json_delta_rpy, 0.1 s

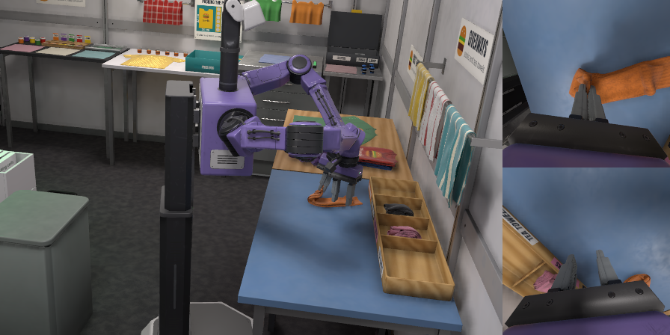R 415 -233 947, 0 -1 -100, -77 64 0, 38. L 429 60 858, -22 10 -97, 88 -42 -24, 5. Base. Camera -108 -1856 1709, 13 92 -37, 99 -11 6

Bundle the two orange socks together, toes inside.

{"left": {"position": {"x": 5.4, "y": -2.2, "z": -3.9}, "rotation": {"roll": 0.3, "pitch": 0.9, "yaw": 1.3}, "grip": 0.00}}
